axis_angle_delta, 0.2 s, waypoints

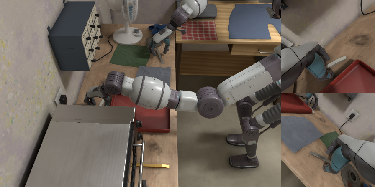R 692 -194 854, 3 0 -100, 96 27 2, 47, tips 21 24 153, 30 91 154, 6 91 154. L 1001 246 841, 2 0 -100, -97 23 -2, 47, tips 21 -24 153, 30 -92 155, 6 -92 154. Base. Camera 677 1075 1855, 8 -67 -74, -100 -7 -4

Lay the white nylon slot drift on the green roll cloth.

right position: 0.0 -0.1 -1.1; rotation: 0.64 0.37 -0.67 0.2; gripper: 4.6; thumb: 0.0 0.0 0.0; index: 0.0 0.0 0.0; middle: 0.0 0.1 0.0
left position: 0.0 0.0 -0.1; rotation: -0.65 -0.32 -0.69 0.7; gripper: 4.8; thumb: 0.0 0.0 0.0; index: 0.0 0.1 0.0; middle: 0.0 0.0 0.0
base: 0.0 0.0 0.0
